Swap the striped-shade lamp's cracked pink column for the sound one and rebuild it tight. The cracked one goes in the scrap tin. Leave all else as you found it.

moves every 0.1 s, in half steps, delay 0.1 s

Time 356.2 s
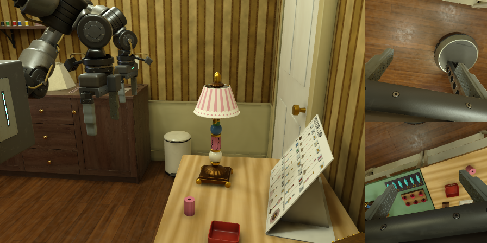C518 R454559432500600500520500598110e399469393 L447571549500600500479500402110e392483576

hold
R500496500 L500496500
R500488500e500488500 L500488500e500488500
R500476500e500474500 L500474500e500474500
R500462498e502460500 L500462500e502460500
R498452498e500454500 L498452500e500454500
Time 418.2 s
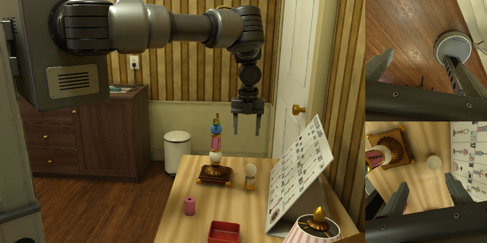C518 R555595520501600501598500479064e540503465 L398526608500600500560500420110e341438585

R427424551498500502500e468436544
R418444556e461448550
R420468556e459464553
R431496548
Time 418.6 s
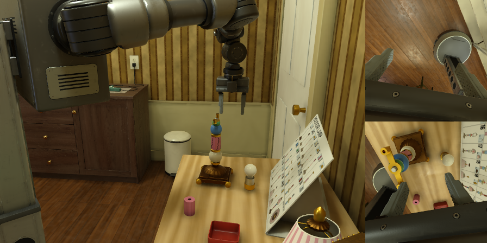C518 R542579530500600500598500479064e535490472 L398526608500600500560500420110e341438585

R451518536
R471528521
R489524509
hold
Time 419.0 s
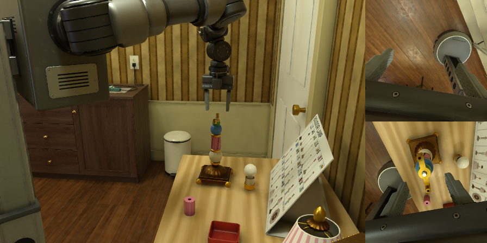C518 R531581538500600500598500479064e529490480 L398526608500600500560500420110e341438585

R500504500
hold
hold
hold
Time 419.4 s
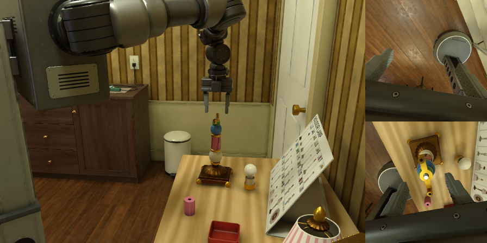C518 R531582538500600500598500479064e529491480 L398526608500600500560500420110e341438585

hold
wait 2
R500500498
R501500496
hold
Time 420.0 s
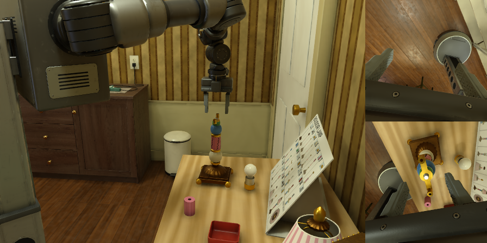C518 R531582538500600500598500479064e529491480 L398526608500600500560500420110e341438585

hold
hold
R500510500
R500524500
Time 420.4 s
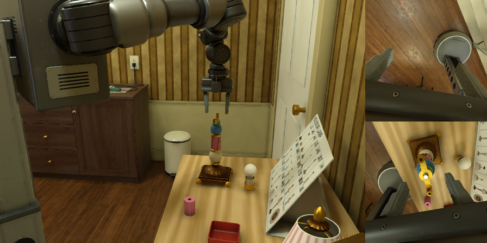C518 R531583537500600500598500479064e529491480 L398526608500600500560500420110e341438585

R500548500
R502566500
R500572500
R500564502
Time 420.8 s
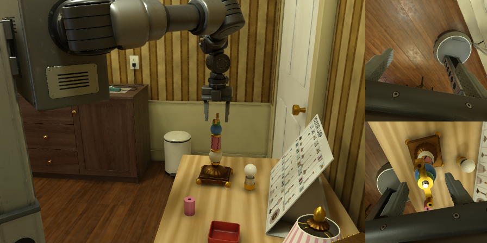C518 R531592537500600500598500479064e529496481 L398526608500600500560500420110e341438585

R500546500
R500526500
R500510500
hold
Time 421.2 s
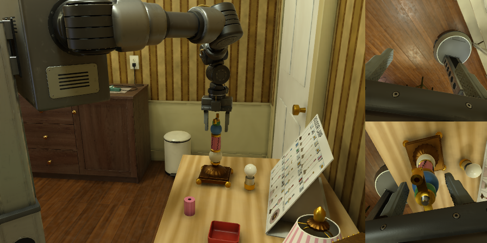C518 R531600538500600500598500479064e528504483 L398526608500600500560500420110e341438585

hold
R500500500500500500476
hold
hold
hold
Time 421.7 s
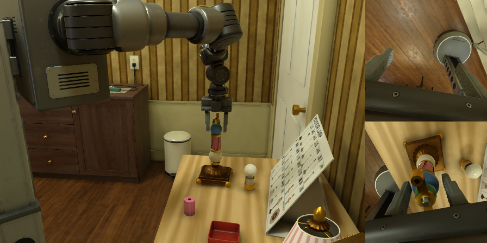C518 R531601538500600500598500479043e528504483 L398526608500600500560500420110e341438585

hold
hold
R500500498500500500496
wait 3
R500492500
R500482500
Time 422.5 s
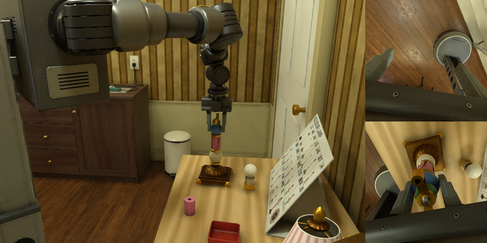C518 R531601537500600500598500479043e528504482 L398526608500600500560500420110e341438585

R500464500
R500452500
R500442500
R500440498
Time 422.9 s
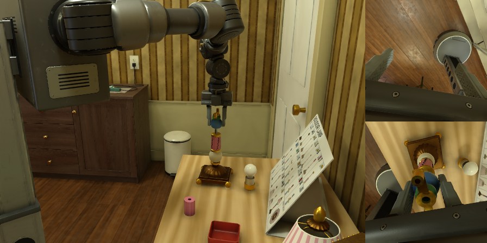C518 R531592538500600500598500479043e529498481 L398526608500600500560500420110e341438585

R498442500
R498446500
R500456498
R501468492
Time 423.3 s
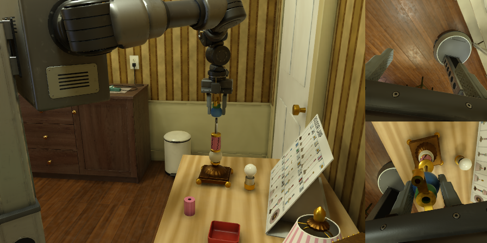C518 R531582537500600500598500479043e529491480 L398526608500600500560500420110e341438585

R500478484
R499488476
R499498464
R500510452
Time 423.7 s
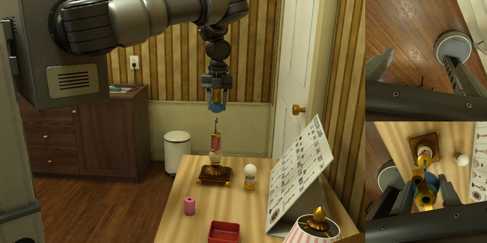C518 R531579534500600500598500479043e531488477 L398526608500600500560500420110e341438585

R499522441
R500534436
R501546432
R501556432
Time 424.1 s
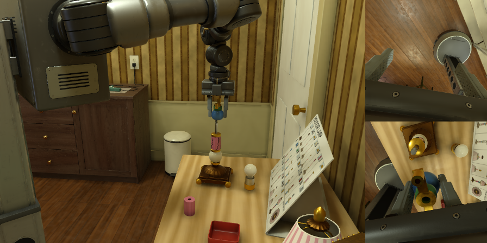C518 R531585521500600500598500479043e539491466 L398526608500600500560500420110e341438585

R502566434e526534455
R502572438
R505576444
R504578450
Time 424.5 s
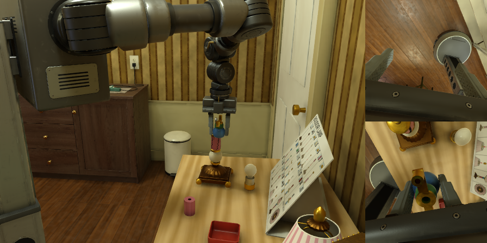C518 R531596511500600500598500479043e542497459 L398526608500600500560500420110e341438585

R507580459
R507584463
R508588469
R507588475
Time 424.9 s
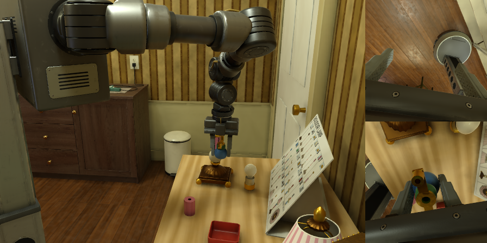C518 R532615502500600500598500479043e544511453 L398526608500600500560500420110e341438585

R508590481
R508590487
R505588491
R505582495
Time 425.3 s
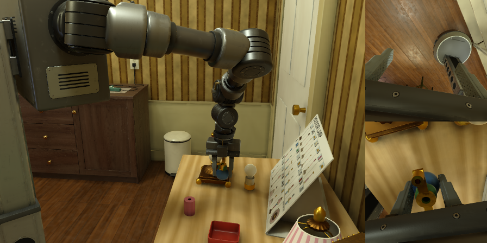C518 R534632499500600500598500479043e542523453 L398526608500600500560500420110e341438585

R502572498
R502560498
R500546498
R500536500
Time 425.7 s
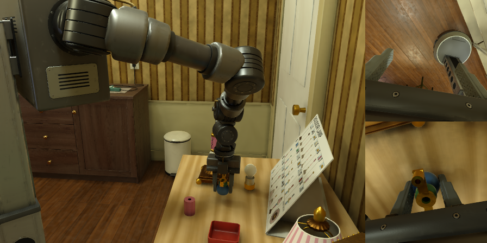C518 R534645498500600500598500479043e539532454 L398526608500600500560500420110e341438585

R500524500
R500514500
R500506500
hold
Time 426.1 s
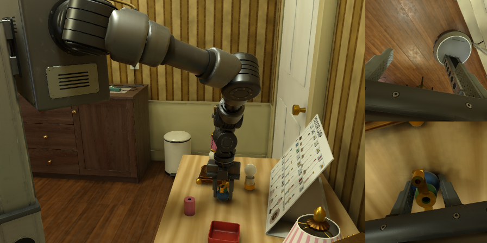C518 R534649498500600500598500479043e538535455 L398526608500600500560500420110e341438585

hold
R500500500
hold
hold
R500500500500500500517
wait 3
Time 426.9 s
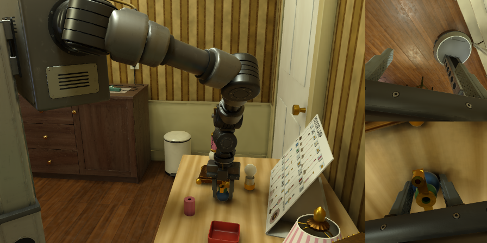C518 R534649498500600500598500479053e537535455 L398526608500600500560500420110e341438585

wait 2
R500494500
R500482500
R500458500
R500432500
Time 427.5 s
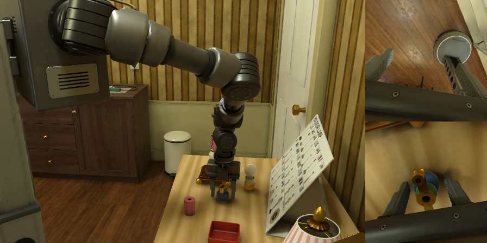C518 R534647498500600500598500479060e538534455 L398526608500600500560500420110e341438585

R499408504
R497394510
R491388523
R487392537
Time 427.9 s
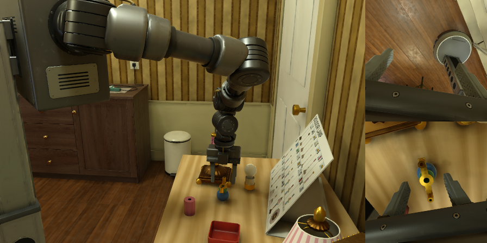C518 R534629500500600500598500479060e543519452 L398526608500600500560500420110e341438585

R485396553
R484402562
R485404571
R486408575
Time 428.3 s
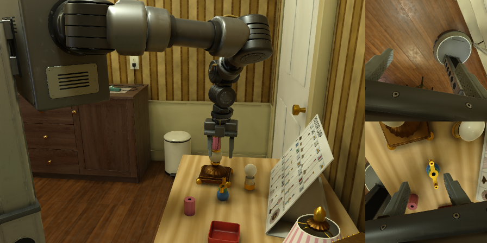C518 R531609510500600500598500479060e542507460 L398526608500600500560500420110e341438585

R492410580
R496416582
R498424582
R502434579
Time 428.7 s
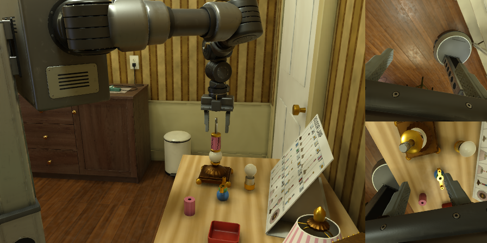C518 R530591525500600500598500479060e536497472 L398526608500600500560500420110e341438585

R504456563
R506478545
R505496523
R505500509
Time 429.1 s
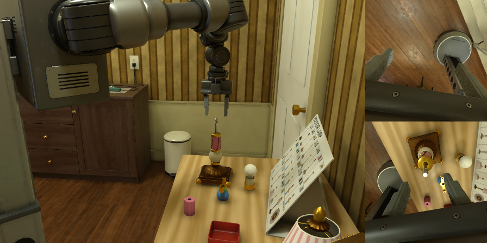C518 R531584537500600500598500479060e530494480 L398526608500600500560500420110e341438585

hold
hold
hold
hold
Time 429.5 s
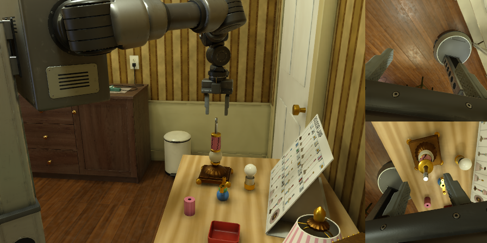C518 R531584537500600500598500479060e530494480 L398526608500600500560500420110e341438585

R500514500
R500530500
R500556498
R500576498
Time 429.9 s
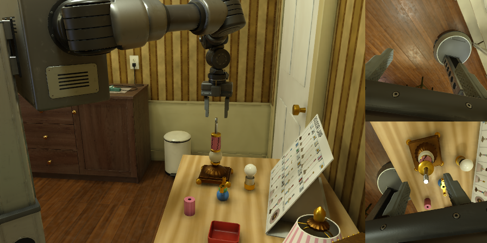C518 R531587538500600500598500479060e529496480 L398526608500600500560500420110e341438585

R500584500
R500576500
R500552502
R498530500
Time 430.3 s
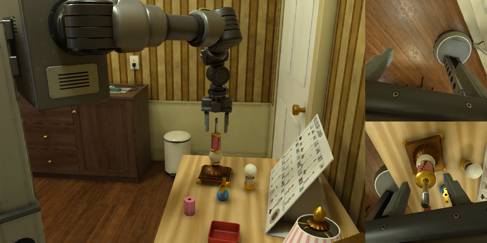C518 R531603537500600500598500479060e528506482 L398526608500600500560500420110e341438585

R500512500
hold
hold
R500500500500500498475
hold
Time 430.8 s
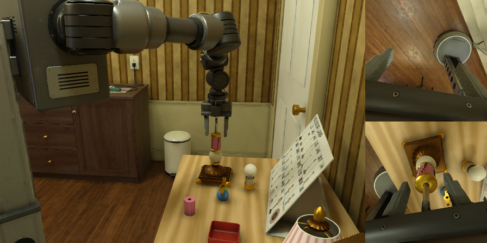C518 R531605538500600500598500479060e527509483 L398526608500600500560500420110e341438585

R500500500500500500500
R500498498
hold
hold
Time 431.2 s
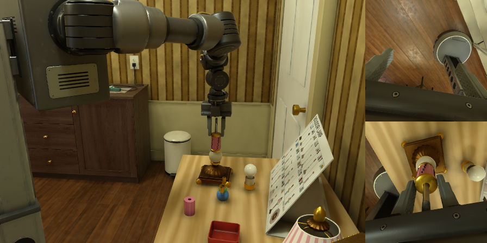C518 R531605538500600500598500479037e527509483 L398526608500600500560500420110e341438585

R500500500500500500496
hold
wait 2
R500486500
R500470500
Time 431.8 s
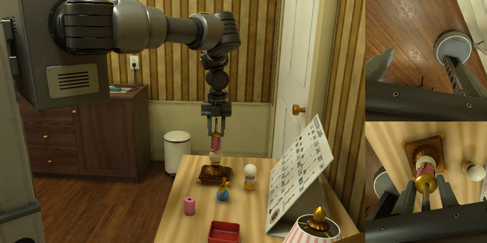C518 R531605538500600500598500479037e527509483 L398526608500600500560500420110e341438585

R500440500e507448495
R500416498e511436489
R500402500e510430487
R498408498
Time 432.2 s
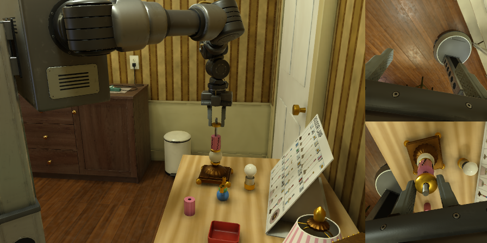C518 R531590538500600500598500479037e529498481 L398526608500600500560500420110e341438585

R491430491
R484458480e508460483
R469492462e518474472
R455520442e525492465
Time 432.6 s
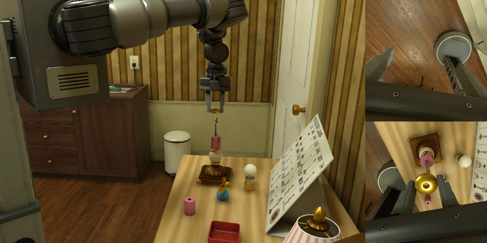C518 R528581534501600500598499479037e531489477 L398526608500600500560500420110e341438585

R445548428
R443568426
R444584430
R450592435
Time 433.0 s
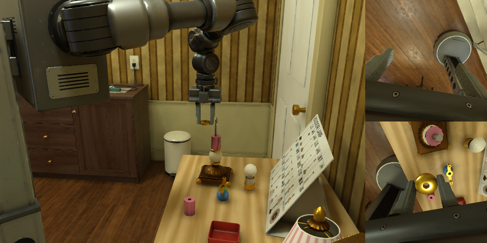C518 R518591522500600500598500479037e536493471 L398526608500600500560500420110e341438585

R457600442e513582479
R462604451e506588485
R467610456
R471614462
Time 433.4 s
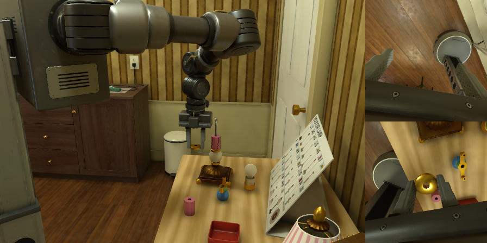C518 R509613510500600500598500479037e538512467 L398526608500600500560500420110e341438585

R478616469
R483618476
R488618482
R491610489
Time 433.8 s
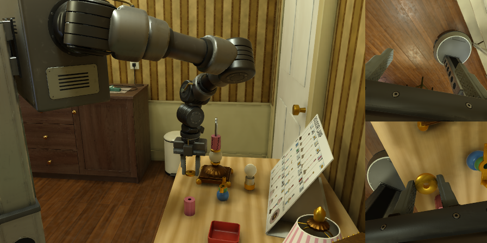C518 R505636505500600499598500479037e534530466 L398526608500600500560500420110e341438585

R497586496
R498562498
R500536500
R500520498
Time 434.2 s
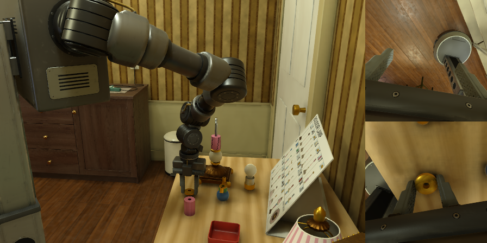C518 R505649505500600500598500479037e531539466 L398526608500600500560500420110e341438585

R500508500
hold
hold
R500500500500500500517
hold
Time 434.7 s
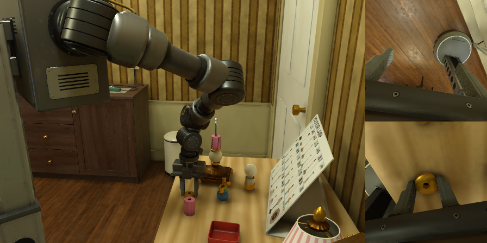C518 R505651505500600500598500479037e530541466 L398526608500600500560500420110e341438585

hold
hold
hold
hold
R500494500500500500503
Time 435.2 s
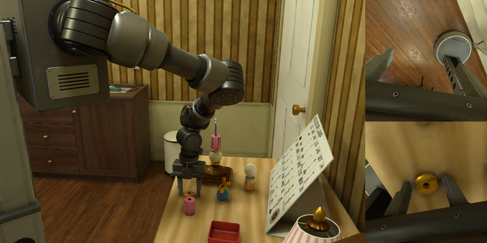C518 R505651505500600500598500479054e530541466 L398526608500600500560500420110e341438585

R500484500
R502462500e512470503
R502438502e520452503
R507414505e526436501
